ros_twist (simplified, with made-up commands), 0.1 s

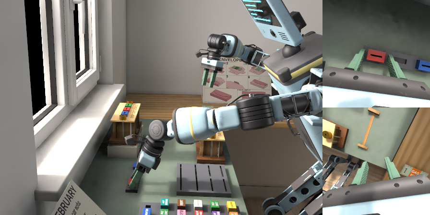R 425 -337 222, 17 12 -98, 57 -82 0, 44. L 711 334 27, 46 0 -89, 0 -100 0, 58. Base. Camera 572 1526 634, 4 -96 -28, -100 -5 2

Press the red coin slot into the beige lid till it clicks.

right_twist: {linear: {x: 0.000, y: 0.000, z: 0.000}, angular: {x: 0.00, y: 0.00, z: 0.00}}
right_gripper: {position: 0.044}
left_twist: {linear: {x: 0.000, y: 0.000, z: 0.000}, angular: {x: 0.00, y: 0.00, z: 0.00}}
left_gripper: {position: 0.018}
cmd_vel: {linear: {x: 0.000, y: 0.000}, angular: {z: 0.00}}
